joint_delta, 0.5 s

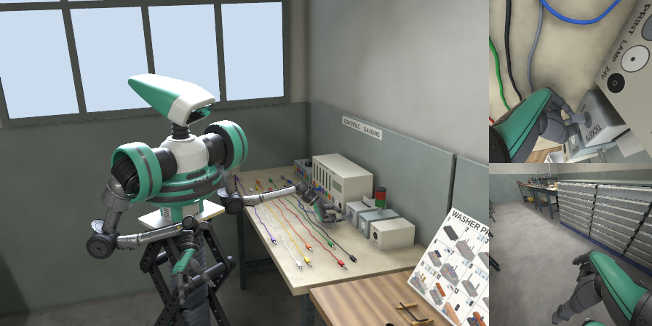R joints -29 17 -36 140 -56 -100 129, 277 -196 91, 60 0 -80, -1 -100 -1, 72, tips 15 -12 123, 15 106 124, 6 43 74, -10 40 66, -22 39 60. L joints -14 7 61 98 53 -59 135, 296 639 48, 94 34 -4, 2 6 100, 5, tips 15 -33 124, 16 -60 125, 7 -45 63, -10 -43 56, -22 -42 51. Torso joints 362. Base. Camera 1170 -859 850, -67 68 -30, 72 69 -5

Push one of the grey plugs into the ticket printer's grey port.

R501499500500500500500499t500500500i500500500m500500500r500500500l500500500 L497519500483527484474495t502482494i503517494m500500500r500501501l500500500 B500500500
